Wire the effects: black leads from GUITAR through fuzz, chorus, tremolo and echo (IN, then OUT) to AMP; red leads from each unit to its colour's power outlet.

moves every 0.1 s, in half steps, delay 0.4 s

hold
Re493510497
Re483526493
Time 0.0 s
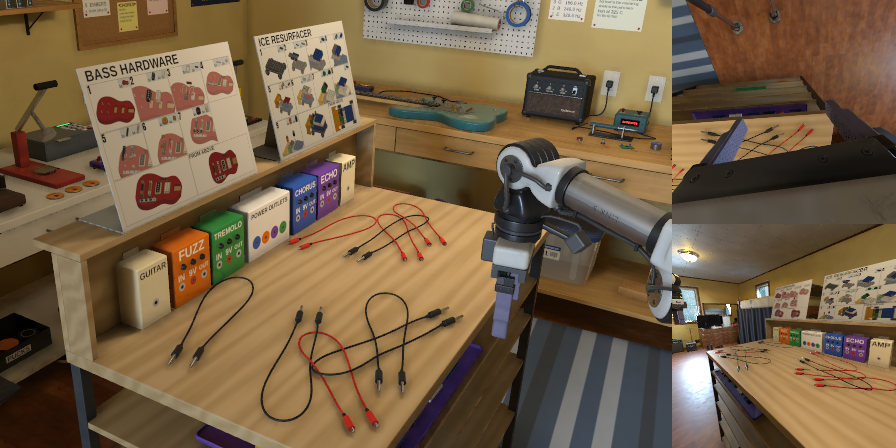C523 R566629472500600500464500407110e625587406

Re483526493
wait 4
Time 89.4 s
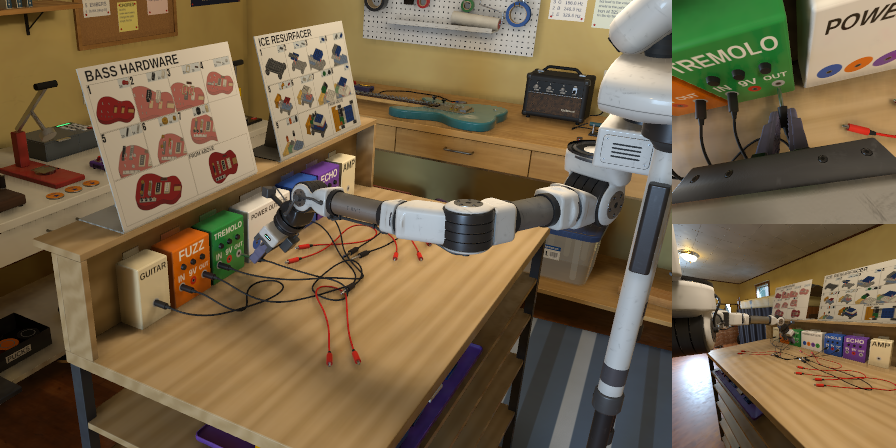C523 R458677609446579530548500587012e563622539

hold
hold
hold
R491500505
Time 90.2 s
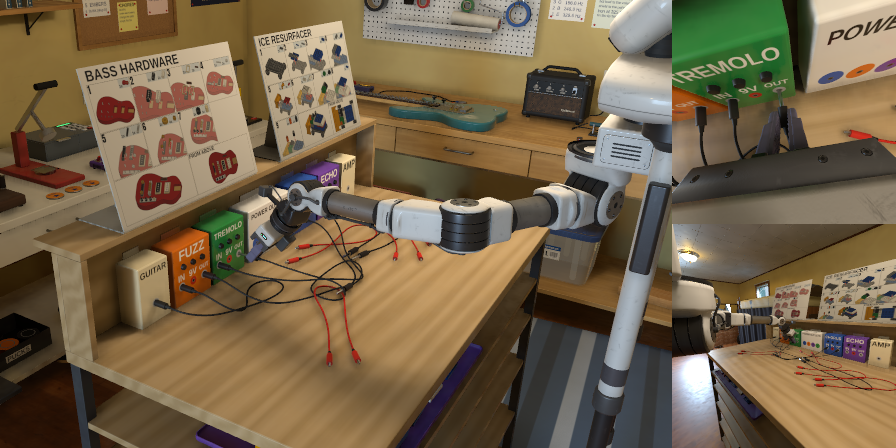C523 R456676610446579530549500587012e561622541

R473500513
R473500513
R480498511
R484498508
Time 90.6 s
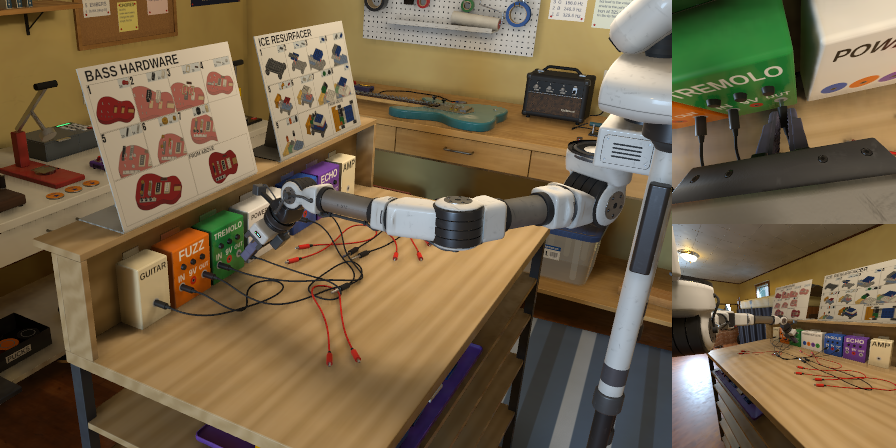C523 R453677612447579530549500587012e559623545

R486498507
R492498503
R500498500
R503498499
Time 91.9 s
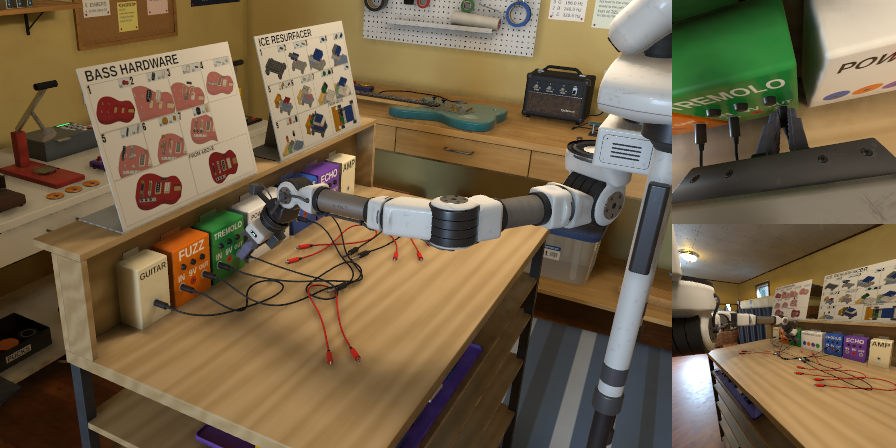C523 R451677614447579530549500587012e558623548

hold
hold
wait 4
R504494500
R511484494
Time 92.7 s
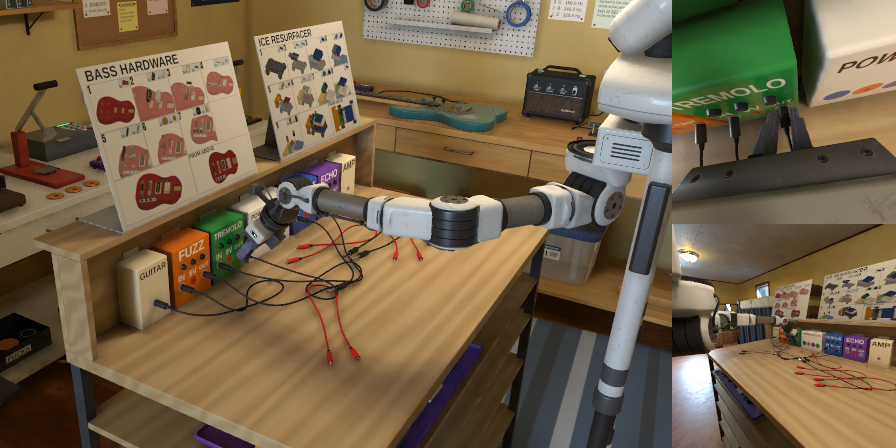C523 R451677613447579530549500587022e558623547

R526466484500496500500
R544446477500492500500
R562440475500480500508
R579458476501460498500
R591482478501444498500
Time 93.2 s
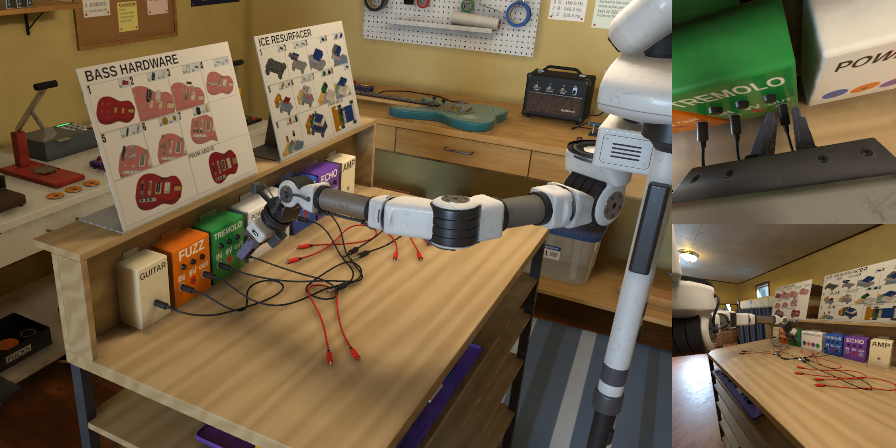C523 R452675613446579530549500587022e559622546

R591496483500436500500
R588502484498434499500
R588502484499432497500
R591502483501432498500
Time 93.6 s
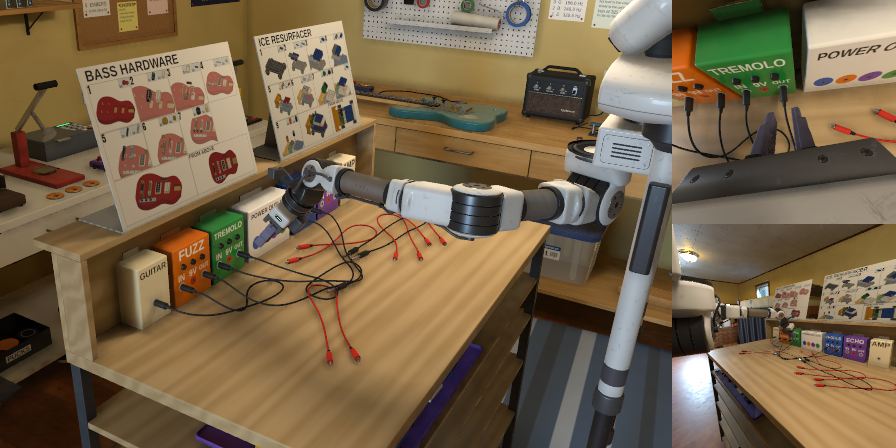C523 R464665608442579521534500594026e566611537

R593502484500432500500
R595504484498434499500
R592506485498434499500
R582520488499442497500
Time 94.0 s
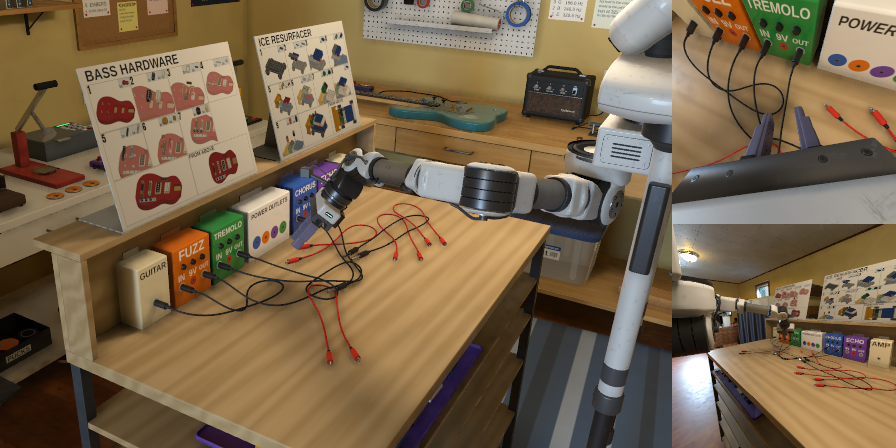C523 R483664604439579492487500599030e569601536

R562548491501456498500
R538564496501472498500
R518552499
R506530500
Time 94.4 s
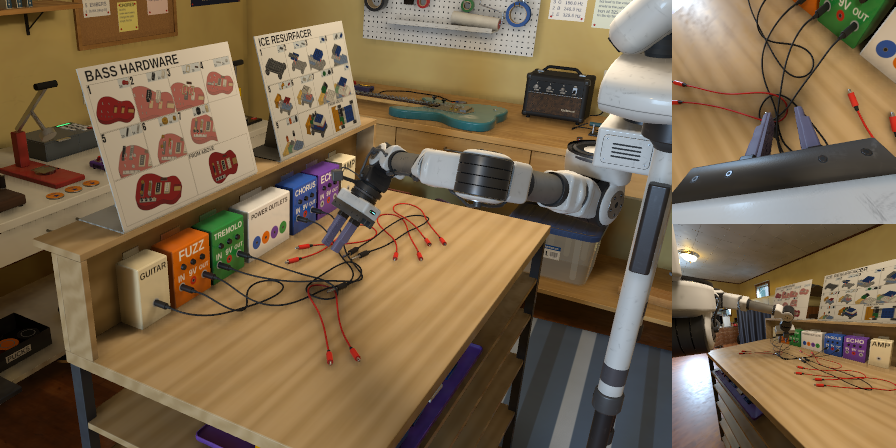C523 R503664601449579465443499582030e567597540

R500516500
R500510500
hold
hold
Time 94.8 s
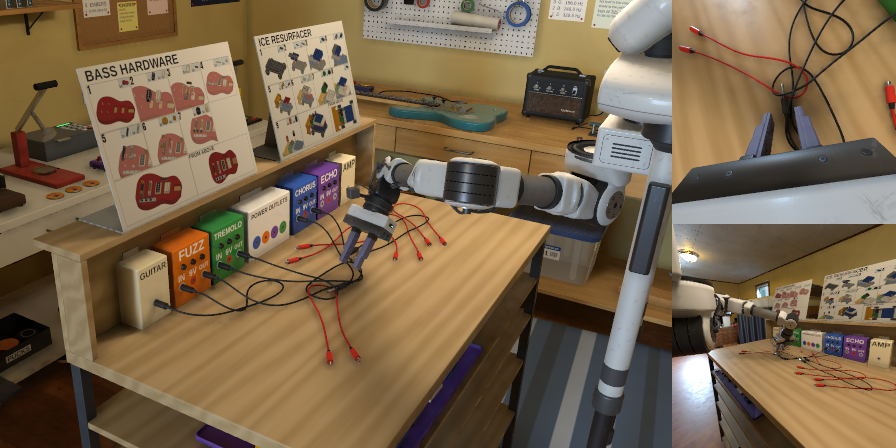C523 R512675599459579455426500567030e563603544

hold
hold
hold
R499500502
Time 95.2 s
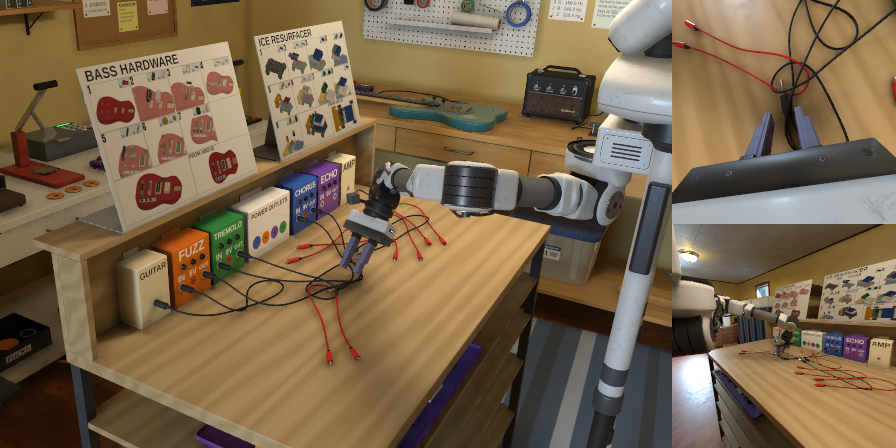C523 R513677599459579455426500567030e563604544

R499500504
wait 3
R496500490500500500492
R489502478499502502500
R484502465497504501500
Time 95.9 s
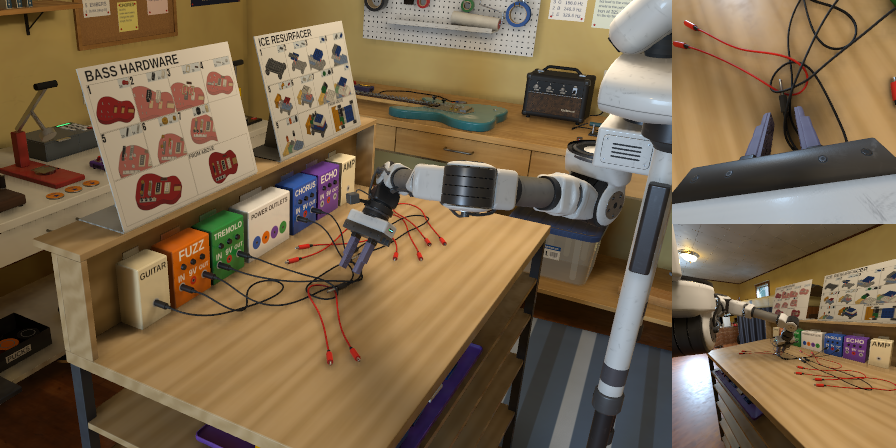C523 R512677600459579455426500567030e562604544

R482504460498504499500
R482508465500504500500
R486512471
R492516484
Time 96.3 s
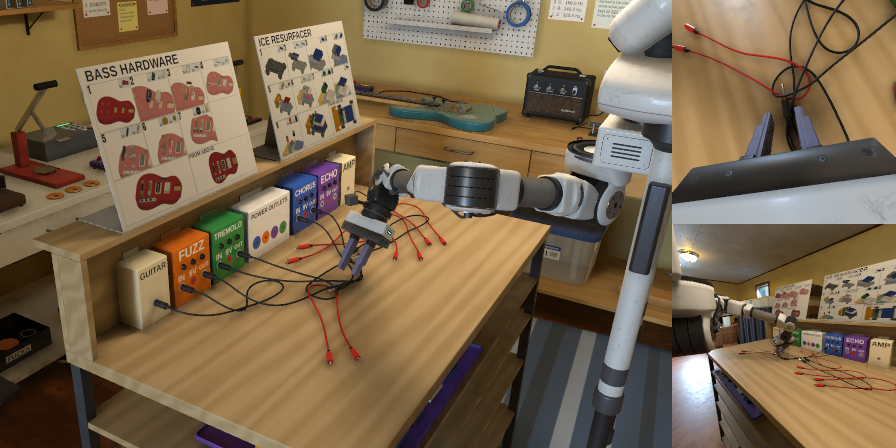C523 R511677597458579455427500568030e563604543

R496518494
R499514502500502500500
R499508502
R496504505
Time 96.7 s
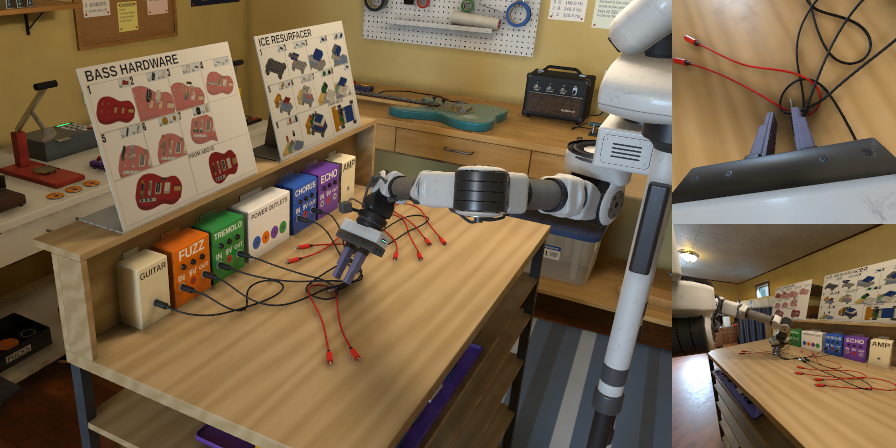C523 R507679590457579456428500570022e567604538

R493504508
R493506508
R493508506
R498510506
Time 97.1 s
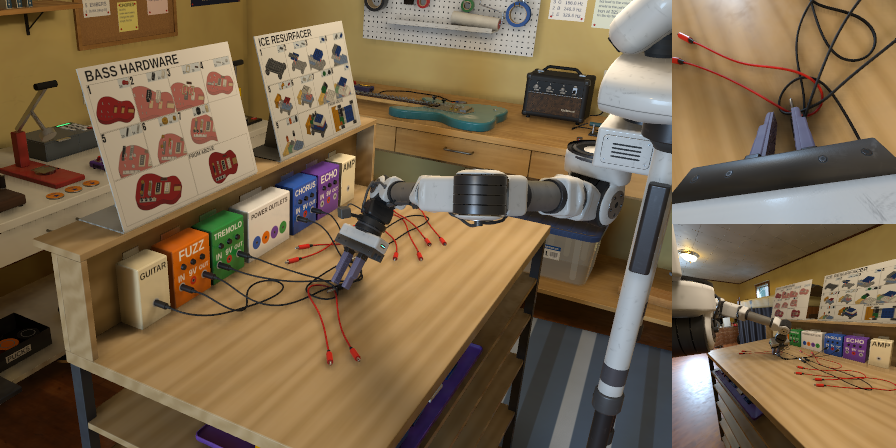C523 R507682590457579456429500570022e566605537

R503512503
R513508501
R520502497
R525500497
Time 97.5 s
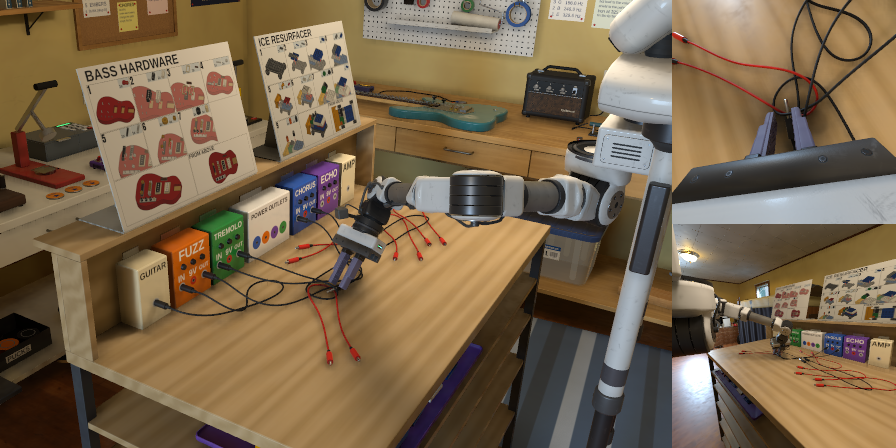C523 R506683591457579456429500570022e565606539

R525502497
R516506498
R509510499
R504510501
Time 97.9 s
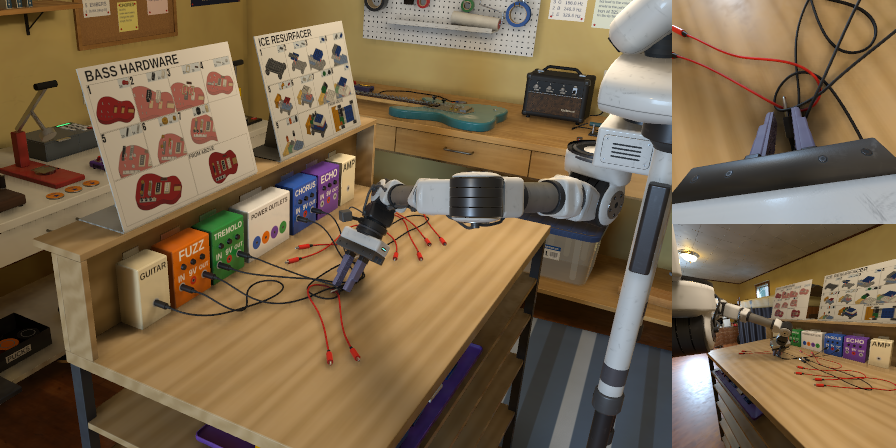C523 R509684591457579456429500570022e565607539

hold
R502506501501500498478
hold
hold
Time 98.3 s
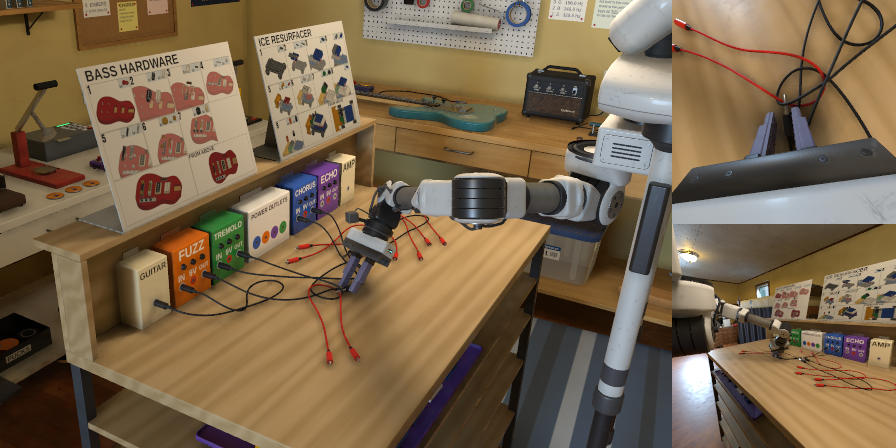C523 R511685591456578456429500570022e566607538

hold
hold
hold
hold
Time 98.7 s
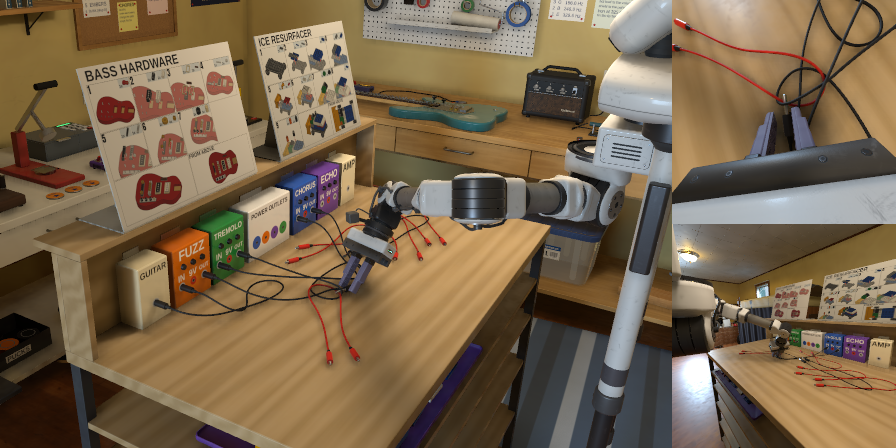C523 R511685591456578456429499570021e566607538

hold
R504500501
R507492503499498497500
R515492506499494497500
R523496507500488500500
R526502500500482500500
R525504491500480500500
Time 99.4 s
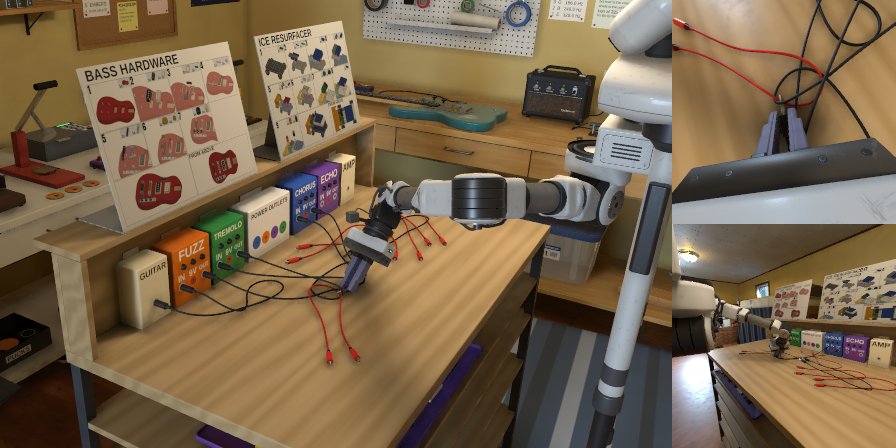C523 R511685592456578456429499570012e566607538

R517504490500482500500
R509504493500488500510
R503502497500494500509
hold
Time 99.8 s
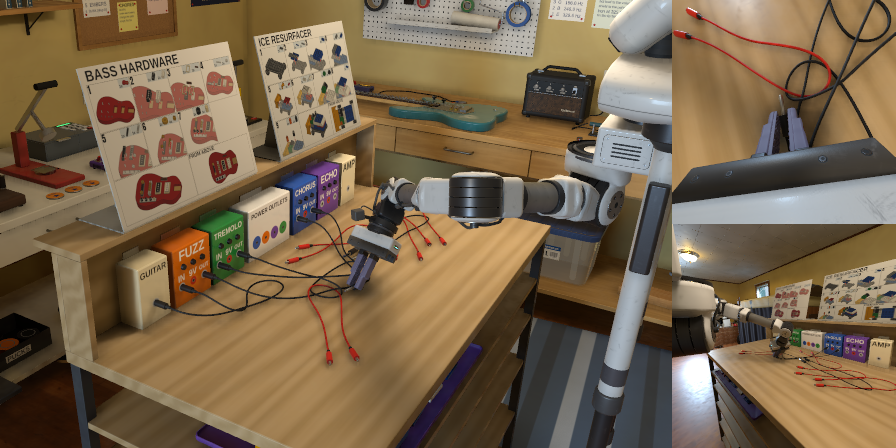C523 R516684592460579453423500564012e565607539

hold
R500500500
hold
R502500501
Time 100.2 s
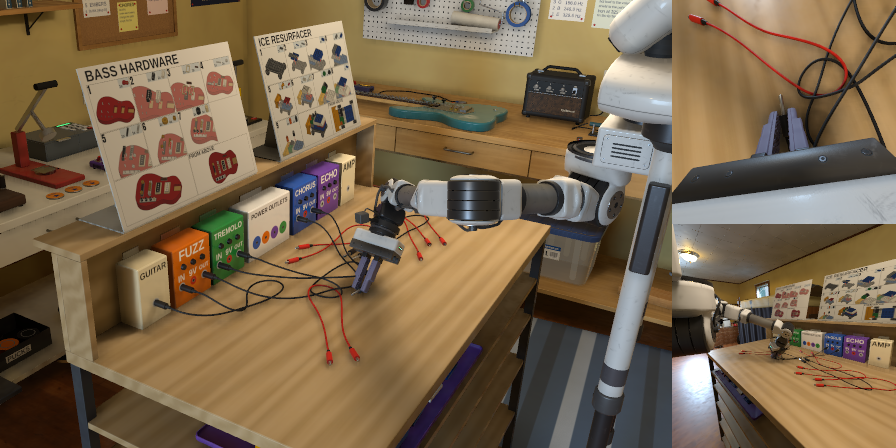C523 R518685591465579449418500557012e564609539

R507500509
R511502515
R509504515
R506508507
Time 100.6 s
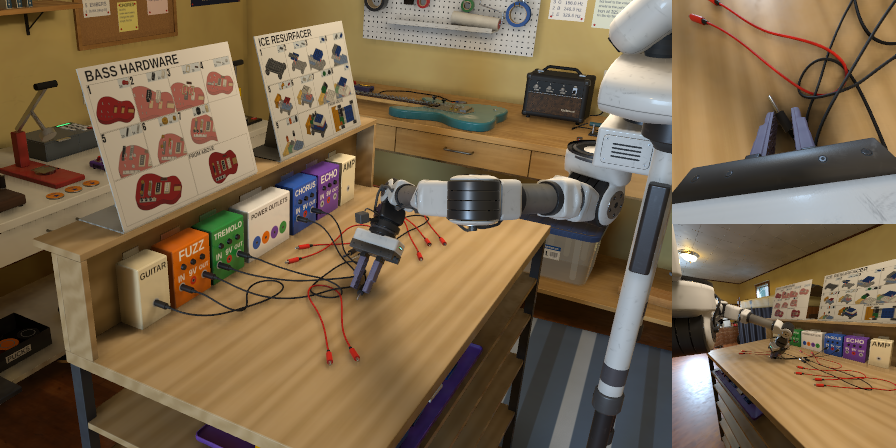C523 R518685591465579449418500557021e564609539

hold
hold
R500502500500500500479
hold
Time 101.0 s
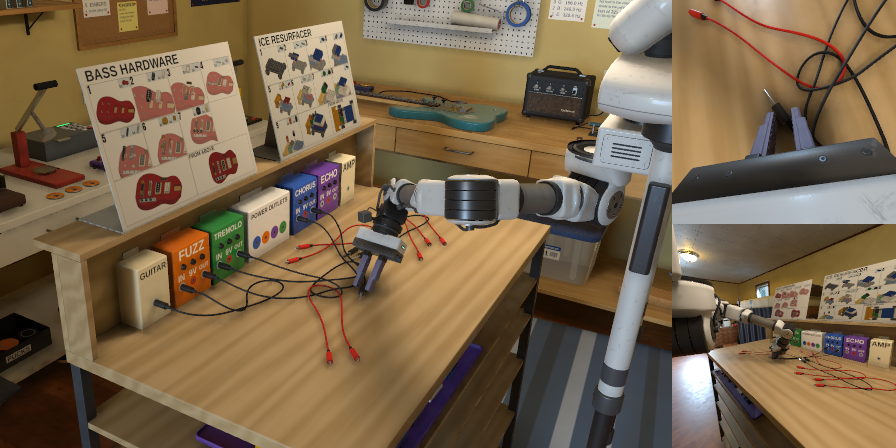C523 R520685593465579449418500557021e563609541

hold
hold
hold
hold
hold
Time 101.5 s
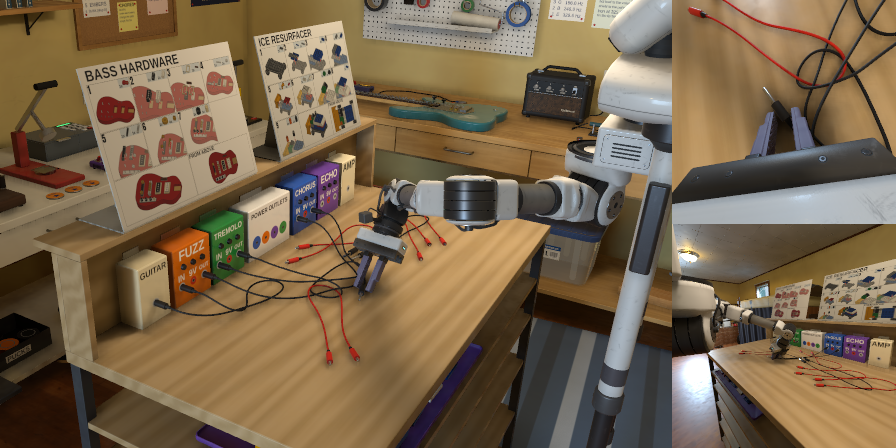C523 R520686593465578449418500557021e563609541

hold
R500502500501500498510
R500500500501500498506
R500498500501500498500
R498498499
R495498496
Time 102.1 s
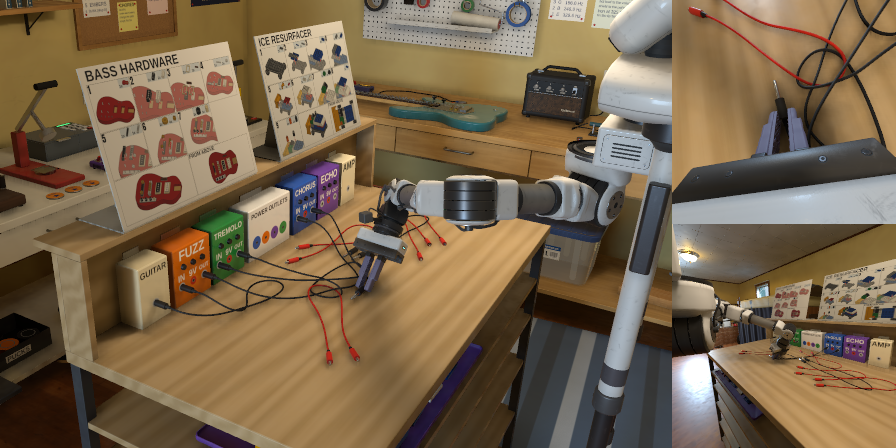C523 R520686593465578449418500557012e563609541

R495498491
R493500491
R493502491
R496504494
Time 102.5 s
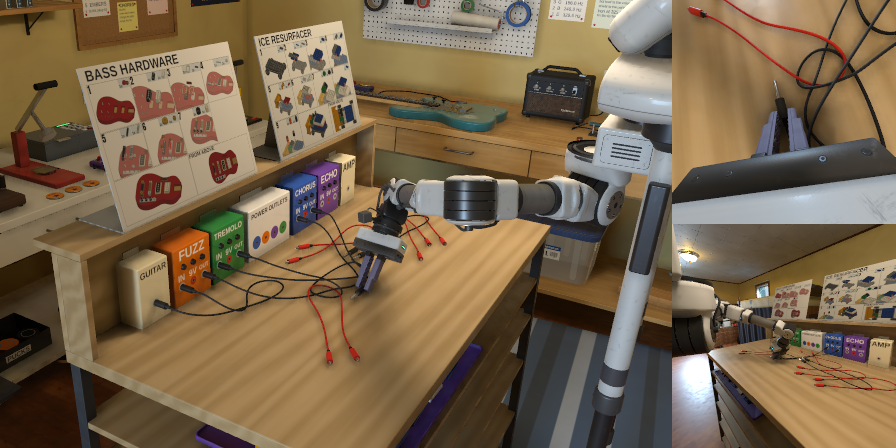C523 R520685593466579449417500556016e563609541

R499506497
hold
hold
R500504500500500500482
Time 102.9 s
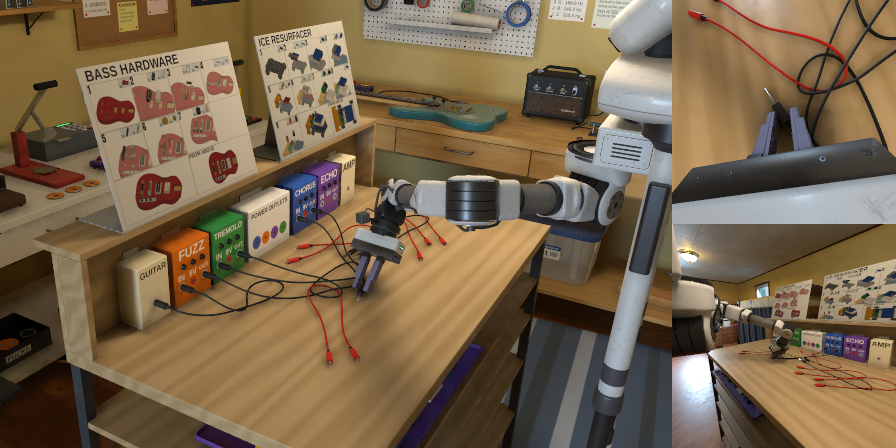C523 R519685592466579449417500556018e564609540

hold
hold
hold
hold
hold
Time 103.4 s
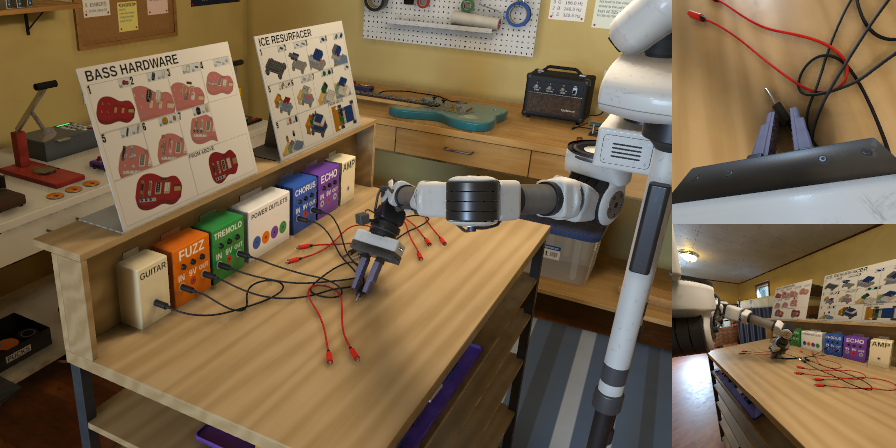C523 R519686591465579449417500556018e564609540

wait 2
R500488500
R499468502501502498500
R500438511500506500500
R499420530500514500500
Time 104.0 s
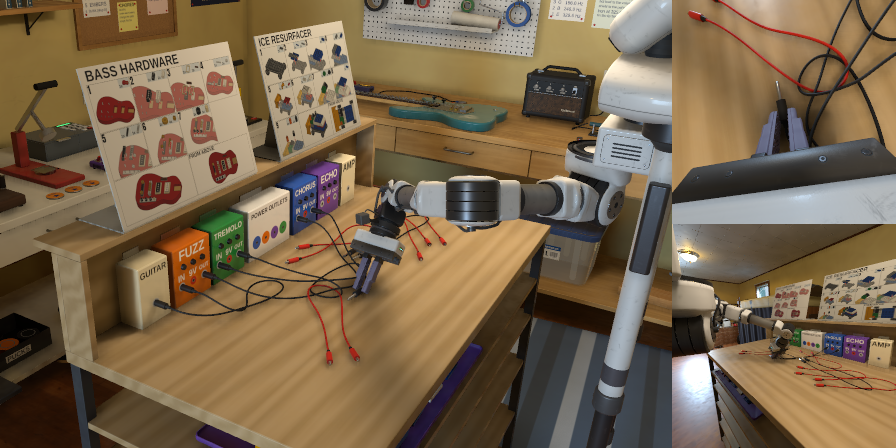C523 R519686591465579449417500556012e564609540

R497434572500532500500
R494462612500550500500
R494484633500560500500
R496492639502564501500
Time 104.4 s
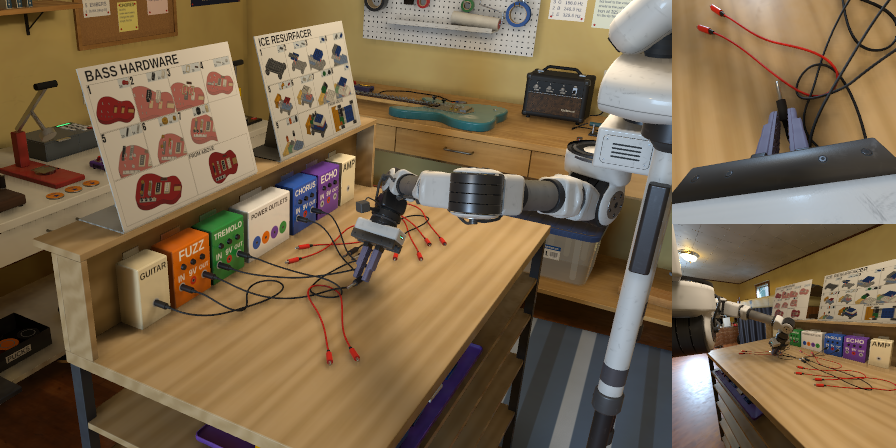C523 R519677593464579450419500559012e565605539

R498496639502564501500
R500498640502564501500
R500498640502564501500
R500498640502564501500
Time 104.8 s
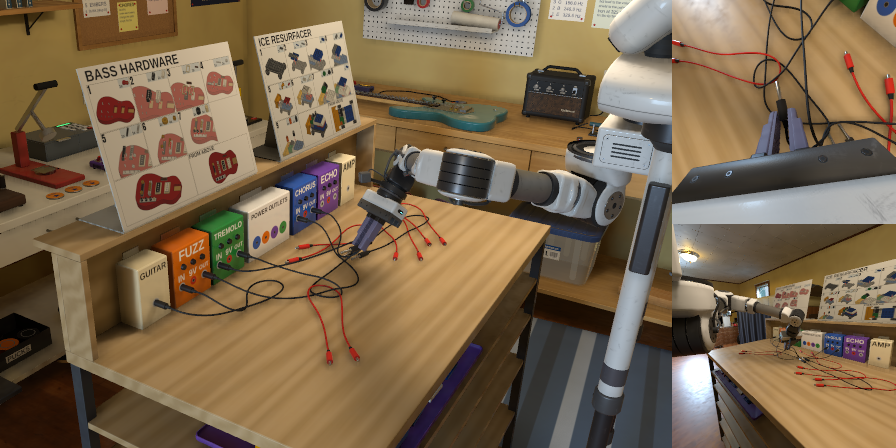C523 R517669617449579467446501584012e561600548

R501496641502564501500
R503496642502564501500
R502498639502564501500
R498504633503560499500
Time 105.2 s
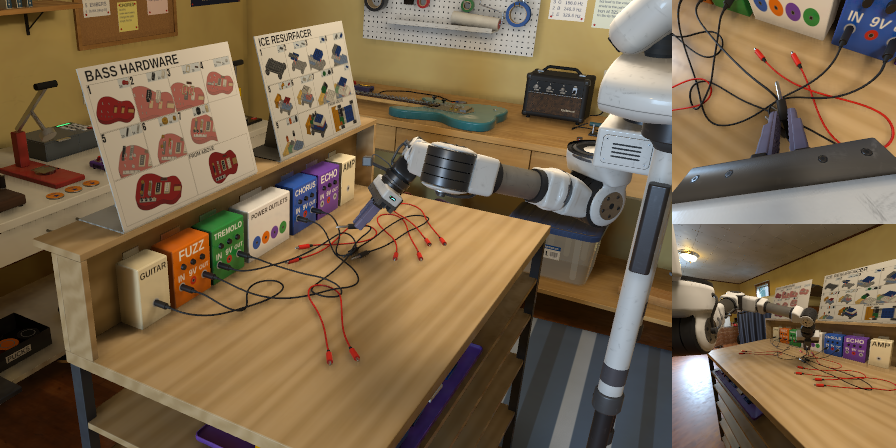C523 R517668646439579494490500600012e555601561

R480528602503540499500
R462550567502520501500e488538547
R462544536e492528529
R472522517e496514520
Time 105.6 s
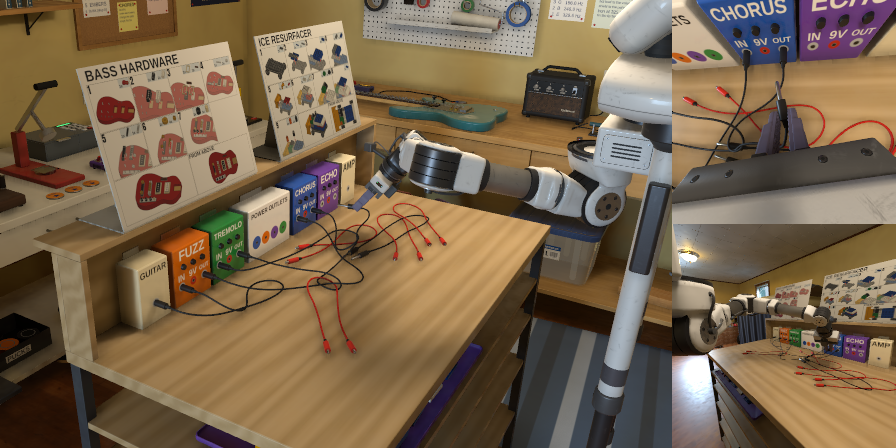C523 R517668676443579522536500593012e551604573

R483508506
R490504504
R492502503
R495500502
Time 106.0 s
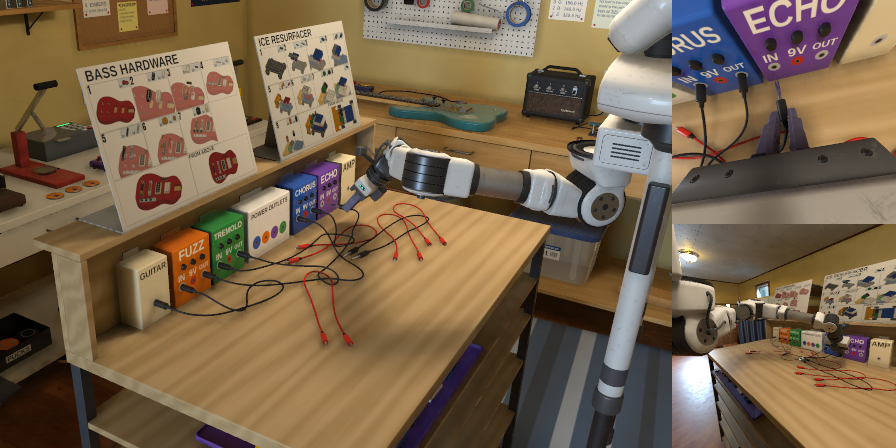C523 R511676689447579530549500587012e549611583

hold
hold
R492500503
R487498510
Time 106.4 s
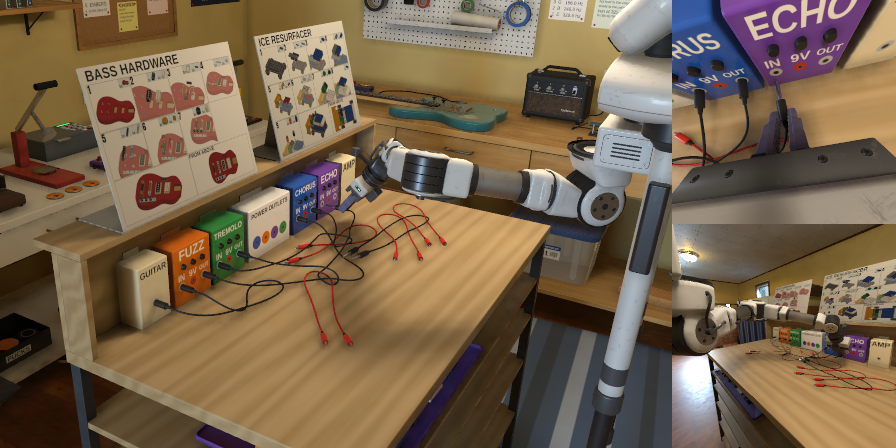C523 R509676690446579530549500587012e548612585

R487498510
R488500508
R489500506500502500500
R491500505
R494500504500500500500
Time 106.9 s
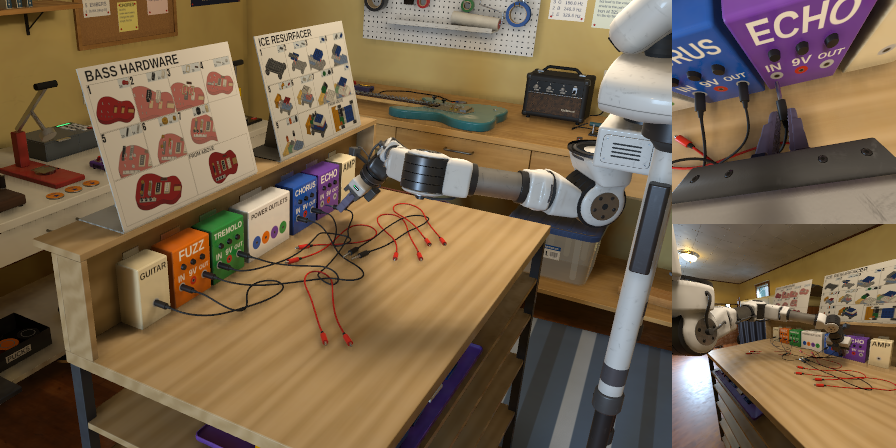C523 R508676691446579530549500587012e548612586

hold
hold
hold
R492498503
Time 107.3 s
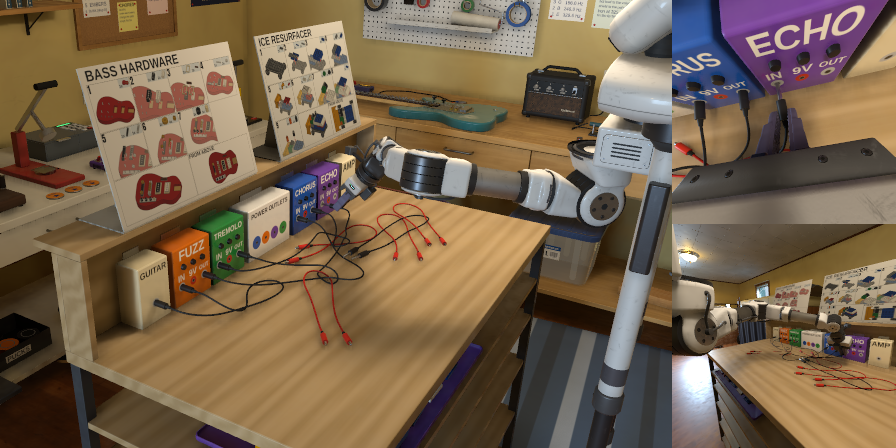C523 R505676693447579531550500587012e548612587

R484498508
R478500513499500502500
R477500514
R474500516
R472498515
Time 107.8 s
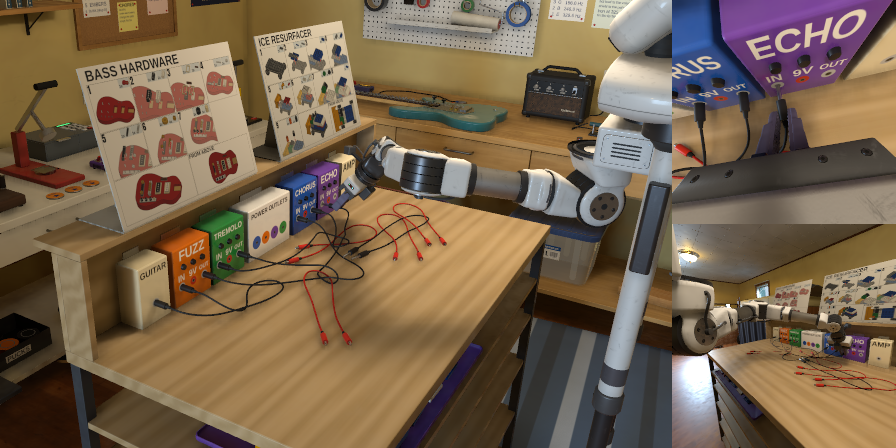C523 R504676693447579530549500587012e548613588

R472498517503500503500
R475498514
hold
R485498509
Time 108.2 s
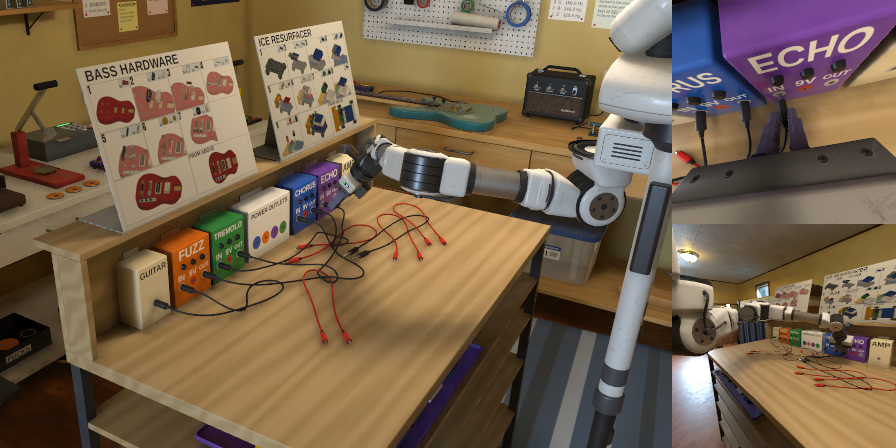C523 R502676695447580529549501587012e548613591

R491498505
R499498502
R503498499
hold
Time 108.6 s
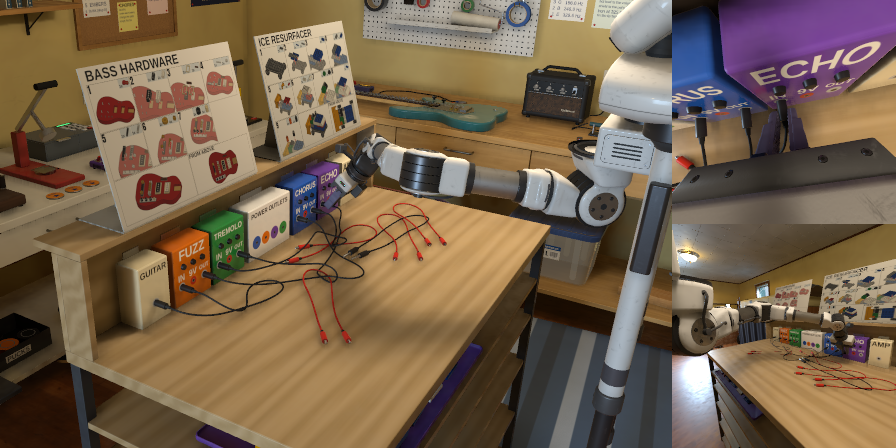C523 R499676696448580529549501587012e548614592

R503498499
hold
hold
R504498500500500500510
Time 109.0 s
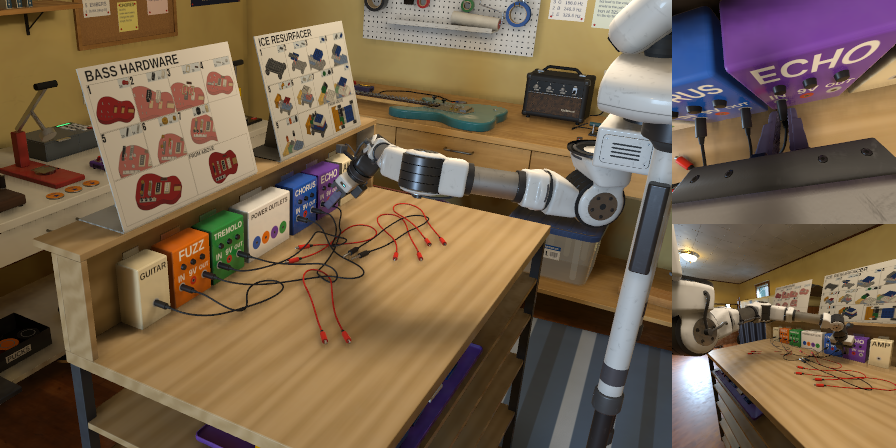C523 R499676696447579530549500587012e548614591

hold
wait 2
R503494497
R509486493
R523466486
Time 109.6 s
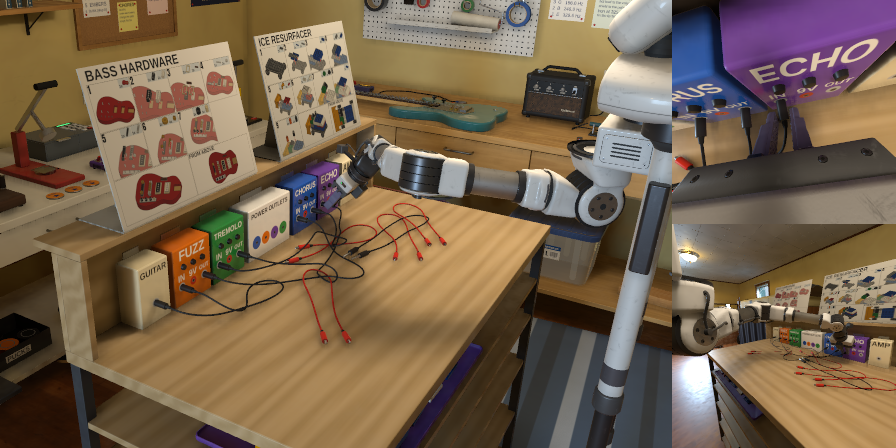C523 R500676696446579530549500587022e548614591

R539442477
R553432470500500500508
R563436463
R558452467e513458462
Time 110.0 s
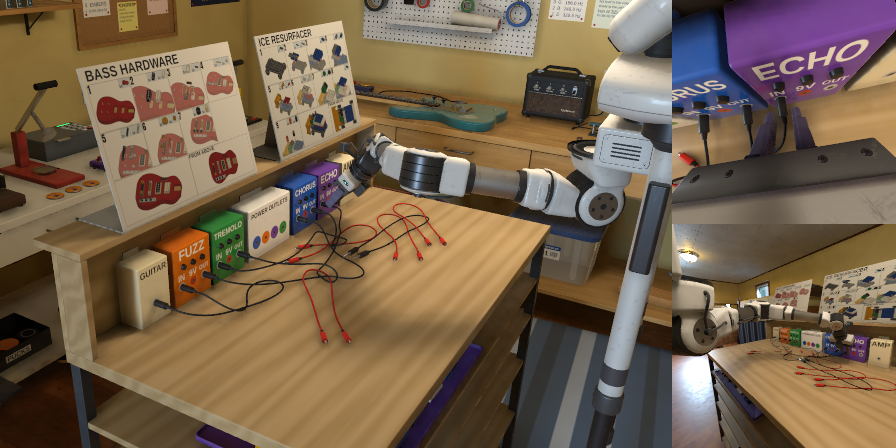C523 R502674695446579530549500587022e548613590

R542470476e510470474
R524486488e505484487
R509496495
hold
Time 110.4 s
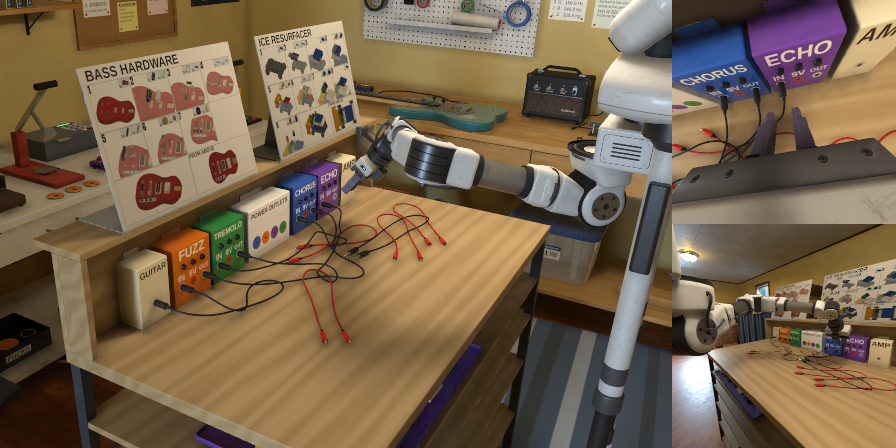C523 R513660688446579530549500587026e550604582

R500500500
hold
hold
hold
